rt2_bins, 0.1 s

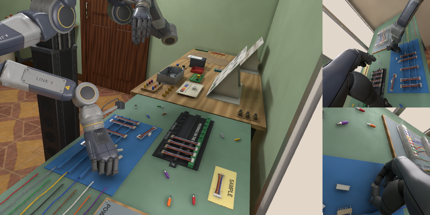R 364 -354 0, 1 0 -100, 84 -53 1, 0, tips 18 36 106, 19 55 108, 7 44 70, -10 40 62, -21 39 56. L 249 39 319, 10 -24 -97, -37 89 -26, 96, tips 15 12 123, 21 -106 124, 4 -106 125, -13 -107 122, -28 -104 102. Base. Camera 633 -815 490, -24 87 -44, 94 33 12

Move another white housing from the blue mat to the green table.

0 128 128 131 128 128 128 255 128 128 128 128 128 128 128 128 128 128 128 128 127 129 127 128 128 128 128 128 128 0 128 128 128 128 128 128 128 128 128 128 128 128 128 128 128 128 128 128
